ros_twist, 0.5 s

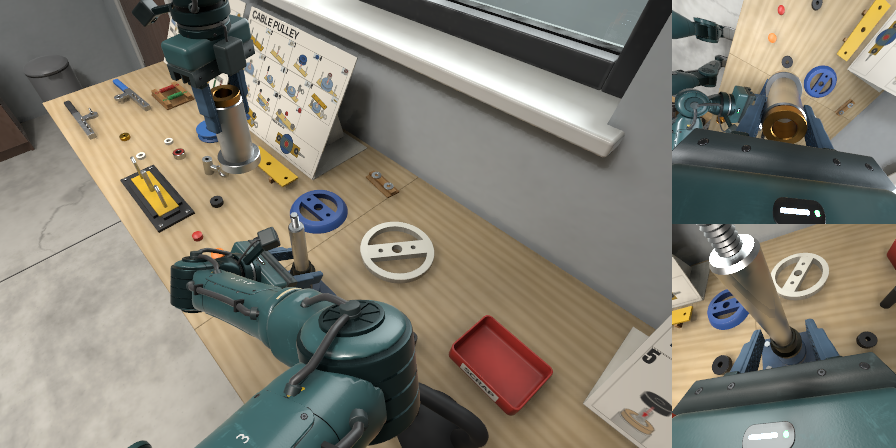R 509 2 100, 80 -14 -58, -18 -98 -2, 58. L 534 143 337, -1 0 -100, 100 9 -1, 50. Base. Camera 242 -299 654, 51 42 -75, 61 -79 -3

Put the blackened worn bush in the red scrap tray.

right_twist: {linear: {x: 0.002, y: 0.000, z: 0.000}, angular: {x: 0.00, y: 0.00, z: 0.00}}
right_gripper: {position: 0.025}
left_twist: {linear: {x: 0.000, y: 0.000, z: 0.000}, angular: {x: 0.00, y: 0.00, z: 0.00}}
left_gripper: {position: 0.039}
cmd_vel: {linear: {x: 0.000, y: 0.000}, angular: {z: 0.000}}
